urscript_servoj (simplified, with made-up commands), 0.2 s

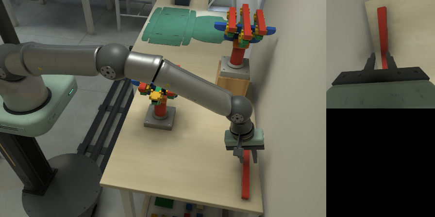R joints 5 73 4 38 -4 49 -91, 838 -52 809, 34 -1 -94, -94 3 -34, 31. Torso joints 485. Base. Camera 658 -592 1524, -14 70 -70, 98 20 1
servoj([0.0920, 1.2680, 0.0761, 0.6695, -0.0760, 0.8563, -1.5800])
rq_move(183)
set_torso([0.485])
set_base([0.000, 0.000, 0.0000])

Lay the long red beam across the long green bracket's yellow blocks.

servoj([0.0906, 1.2938, 0.0759, 0.6673, -0.0778, 0.8325, -1.5779])
